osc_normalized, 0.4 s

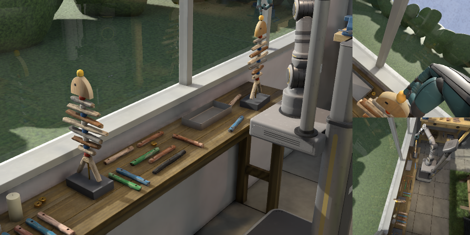R 378 -200 455, -2 26 -97, 99 10 0, 0, tips 18 37 68, 14 40 105, 5 36 62. Base. Camera -747 1751 957, 58 -69 -42, -77 -64 0

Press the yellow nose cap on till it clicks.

[0.002, -0.001, -0.061, 0.000, 0.000, 0.000, 1.00, 0.000, 0.000, 0.000, 0.000, 0.000, 0.000, 0.000, 0.000, 0.000, 0.000, 0.000, 0.000]
